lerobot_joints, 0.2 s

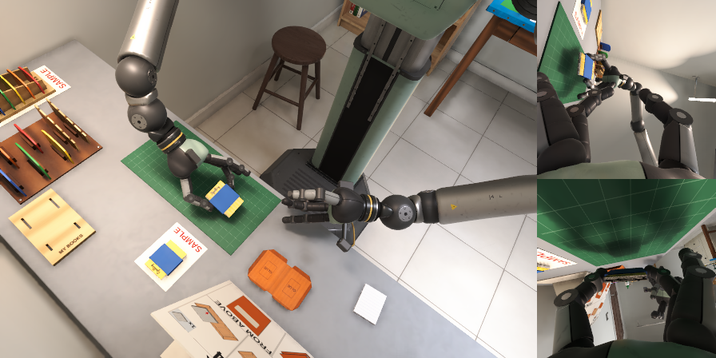R joints 66 34 -89 67 -49 32 -52, 578 -67 50, -10 76 -65, -99 -1 13, 53, tips 0 -37 145, 23 79 145, 0 34 147, -23 77 145. L joints 51 52 -117 100 53 16 -109, 517 87 135, 60 -79 9, 12 20 97, 36, tips 0 28 145, 23 -102 129, 0 -26 147, -23 -103 129. Torso joints 805. Base. Camera 846 212 750, -46 -27 -85, -63 77 10
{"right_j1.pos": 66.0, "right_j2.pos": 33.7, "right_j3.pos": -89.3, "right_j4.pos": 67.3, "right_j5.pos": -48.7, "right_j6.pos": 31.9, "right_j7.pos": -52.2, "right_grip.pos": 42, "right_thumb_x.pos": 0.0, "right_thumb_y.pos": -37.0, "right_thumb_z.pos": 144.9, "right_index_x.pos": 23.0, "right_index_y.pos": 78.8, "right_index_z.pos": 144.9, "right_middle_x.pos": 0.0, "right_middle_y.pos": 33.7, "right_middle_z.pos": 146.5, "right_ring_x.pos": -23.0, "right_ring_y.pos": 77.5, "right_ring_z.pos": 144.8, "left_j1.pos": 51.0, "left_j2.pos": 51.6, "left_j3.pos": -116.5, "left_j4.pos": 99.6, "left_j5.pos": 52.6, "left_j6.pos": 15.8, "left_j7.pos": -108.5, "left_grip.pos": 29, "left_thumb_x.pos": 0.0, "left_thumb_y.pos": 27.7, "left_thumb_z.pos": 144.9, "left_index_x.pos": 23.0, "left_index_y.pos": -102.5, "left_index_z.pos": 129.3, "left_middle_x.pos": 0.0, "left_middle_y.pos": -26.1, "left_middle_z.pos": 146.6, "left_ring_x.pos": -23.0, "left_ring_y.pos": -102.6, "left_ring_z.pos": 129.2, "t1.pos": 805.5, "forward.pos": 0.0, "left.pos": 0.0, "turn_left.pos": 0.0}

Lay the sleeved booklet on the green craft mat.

{"right_j1.pos": 64.8, "right_j2.pos": 32.6, "right_j3.pos": -90.0, "right_j4.pos": 65.2, "right_j5.pos": -47.5, "right_j6.pos": 31.8, "right_j7.pos": -53.2, "right_grip.pos": 31, "right_thumb_x.pos": 0.0, "right_thumb_y.pos": -27.6, "right_thumb_z.pos": 143.8, "right_index_x.pos": 23.0, "right_index_y.pos": 78.9, "right_index_z.pos": 144.6, "right_middle_x.pos": 0.0, "right_middle_y.pos": 19.7, "right_middle_z.pos": 143.5, "right_ring_x.pos": -23.0, "right_ring_y.pos": 77.5, "right_ring_z.pos": 144.7, "left_j1.pos": 50.8, "left_j2.pos": 51.6, "left_j3.pos": -116.5, "left_j4.pos": 99.6, "left_j5.pos": 52.7, "left_j6.pos": 16.1, "left_j7.pos": -108.5, "left_grip.pos": 29, "left_thumb_x.pos": 0.0, "left_thumb_y.pos": 27.8, "left_thumb_z.pos": 144.9, "left_index_x.pos": 23.0, "left_index_y.pos": -101.6, "left_index_z.pos": 130.2, "left_middle_x.pos": 0.0, "left_middle_y.pos": -26.2, "left_middle_z.pos": 146.5, "left_ring_x.pos": -23.0, "left_ring_y.pos": -102.5, "left_ring_z.pos": 129.3, "t1.pos": 805.5, "forward.pos": 0.0, "left.pos": -0.1, "turn_left.pos": 0.0}
